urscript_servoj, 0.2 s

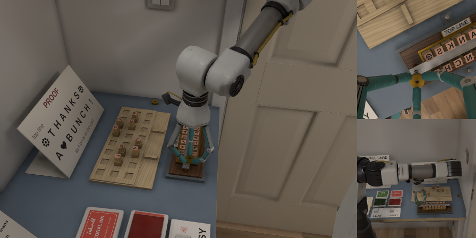R joints 87 62 -129 133 58 -64 -157, 372 -259 76, 0 -2 -100, -56 -83 2, 20, tips 0 -16 199, 15 8 199, -13 8 199. Torso joints 489. Base. Camera 138 265 691, 36 -68 -64, -86 -50 5
servoj([1.5239, 1.0892, -2.2465, 2.3211, 1.0091, -1.1105, -2.7315])
rq_move(227)
set_thumb([0.000, -0.016, 0.199])
set_index([0.015, 0.008, 0.199])
set_middle([-0.013, 0.008, 0.199])
set_torso([0.489])
set_base([0.000, 0.000, 0.0000])

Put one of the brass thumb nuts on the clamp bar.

servoj([1.5072, 1.0687, -2.2450, 2.2877, 1.0006, -1.0965, -2.7311])
rq_move(248)
set_thumb([0.000, -0.004, 0.195])
set_index([-0.003, -0.002, 0.193])
set_middle([0.003, 0.000, 0.193])
set_base([0.000, 0.000, -0.0001])
